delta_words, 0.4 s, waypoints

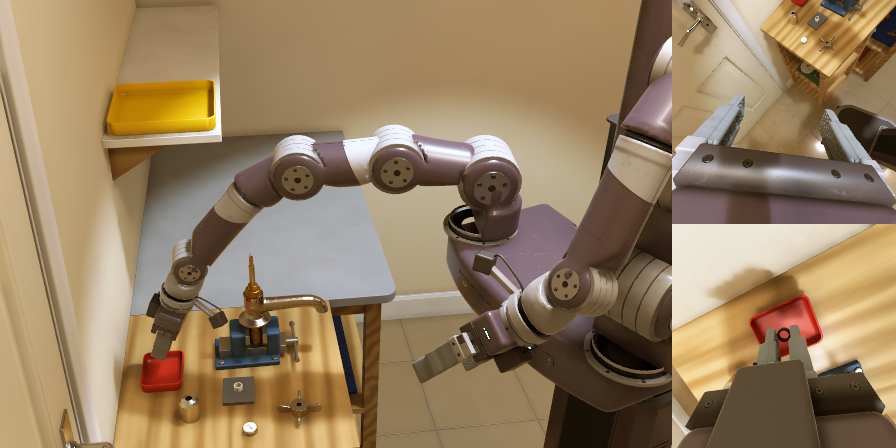R -337 1020 1215, -34 94 4, 12 0 99, 16. L 151 721 828, -62 74 25, 68 36 63, 94. Base. Camera 1871, 0 52 86, 100 0 0

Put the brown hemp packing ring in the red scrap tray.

R right 1 down 5 tipaway 0 close 4 L right 0 tipaway 0 B500500500
